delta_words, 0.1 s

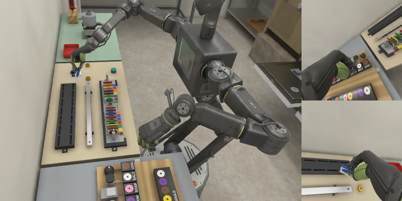R -325 810 1105, -7 93 -36, -99 -1 17, 0, tips 15 39 124, 24 54 125, 6 53 125, -9 40 59, -21 39 54. L 55 740 572, -1 100 0, 96 1 28, 0, tips 15 -42 124, 24 -50 125, 6 -50 125, -10 -42 60, -22 -40 55. Base. Camera 947, 6 67 74, 100 -9 0

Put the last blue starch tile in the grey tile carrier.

R right 30 up 8 away 1 cw 16t501511496i499495498m500495498r500500499l500500499 L left 1t500498499i499501500m500501499r500500500l500500500 B500500500
